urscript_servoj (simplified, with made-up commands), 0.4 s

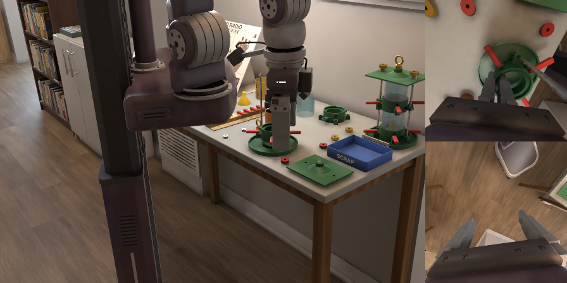R joints 58 -7 26 128 1 34 -38, 191 -394 332, 0 0 -100, 34 94 0, 94. L joints 10 28 69 80 0 4 110, 331 237 58, -2 0 -100, -86 -50 2, 12. Torso joints 819. Base. Camera 0 -1175 686, 7 91 -42, 99 -10 -6
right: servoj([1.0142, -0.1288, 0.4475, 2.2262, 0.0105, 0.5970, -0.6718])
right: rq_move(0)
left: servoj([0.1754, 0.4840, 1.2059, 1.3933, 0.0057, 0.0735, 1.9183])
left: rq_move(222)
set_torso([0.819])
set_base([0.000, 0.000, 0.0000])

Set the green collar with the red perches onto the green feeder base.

right: servoj([1.0138, -0.1116, 0.4221, 2.2407, 0.0099, 0.5911, -0.6709])
left: servoj([0.1757, 0.5350, 1.2663, 1.2847, 0.0154, 0.0676, 1.9085])
left: rq_move(255)
set_base([0.000, 0.000, -0.0003])
